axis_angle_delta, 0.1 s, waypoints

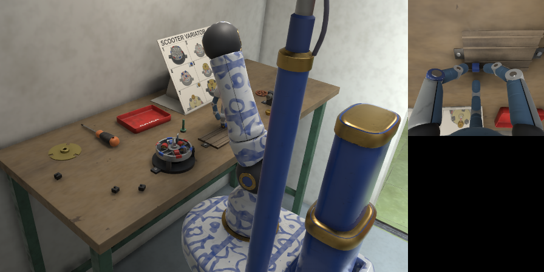R 385 -278 45, 0 0 -100, 50 87 0, 34, tips 0 -25 147, 22 12 147, -21 13 146. Base. Camera -329 700 667, 55 -67 -50, -75 -66 6

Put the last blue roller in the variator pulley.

position: 0.1 0.0 -1.5; rotation: -0.27 -0.23 -0.94 0.8; gripper: 3.3; thumb: 0.0 0.0 0.0; index: 0.1 0.0 0.0; middle: 0.0 0.0 0.0
base: 0.0 0.1 0.0
